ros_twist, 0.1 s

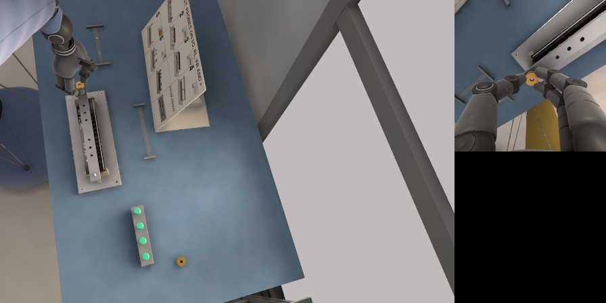R 531 -109 963, -1 0 -100, -39 -92 1, 13, tips 0 -18 175, 15 18 177, -15 17 177. Base. Camera 876 -682 2002, 13 36 -93, 99 6 16

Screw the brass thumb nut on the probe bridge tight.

twist: {linear: {x: 0.004, y: 0.002, z: 0.000}, angular: {x: 0.02, y: 0.01, z: -1.77}}
gripper: {position: 0.000}
thumb: {thumb_x: 0.000, thumb_y: 0.000, thumb_z: 0.000}
index: {index_x: 0.000, index_y: 0.000, index_z: 0.000}
middle: {middle_x: 0.000, middle_y: 0.000, middle_z: 0.000}
cmd_vel: {linear: {x: 0.000, y: 0.000}, angular: {z: 0.00}}
